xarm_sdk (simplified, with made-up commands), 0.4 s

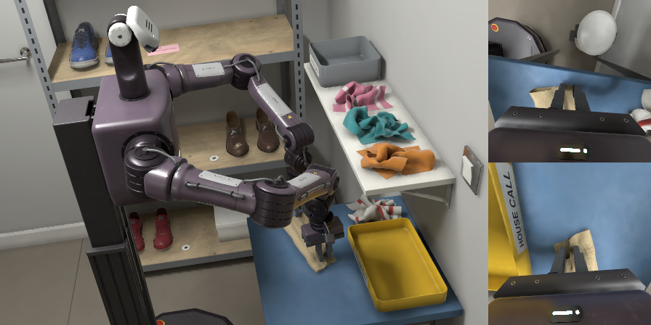R 507 -135 22, 5 0 -100, -99 -12 -5, 16. L 480 79 17, 0 0 -100, 100 8 0, 18. Base. Camera 240 -1318 1207, 4 82 -57, 99 -12 -9
right.set_servo_cartesian([506.8, -135.1, 21.9, -177.1, -0.1, -83.0])
right.set_gripper_position(122)
left.set_servo_cartesian([480.0, 79.3, 17.2, 179.9, 0.2, 94.3])
left.set_gripper_position(140)
base.move(0.0, 0.0, 0.0)

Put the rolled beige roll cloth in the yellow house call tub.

right.set_servo_cartesian([507.0, -136.7, 33.4, -177.0, -0.1, -82.9])
right.set_gripper_position(137)
left.set_servo_cartesian([481.2, 81.0, 27.8, 179.8, 0.2, 94.3])
left.set_gripper_position(163)
base.move(0.0, -0.1, 0.0)
